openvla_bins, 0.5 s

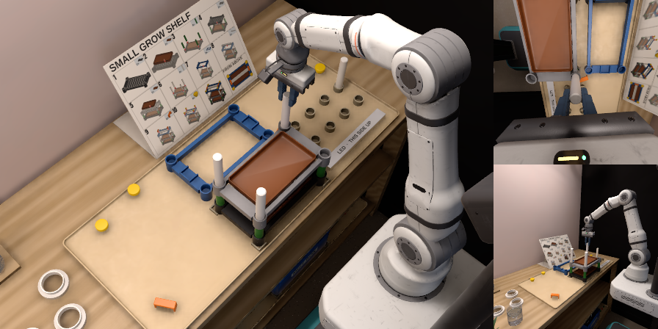R 100 -163 1361, 0 55 83, -77 -53 35, 21. Base. Camera 1286, 0 -55 -83

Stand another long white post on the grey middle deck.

128 131 133 128 128 128 20 128 128 128
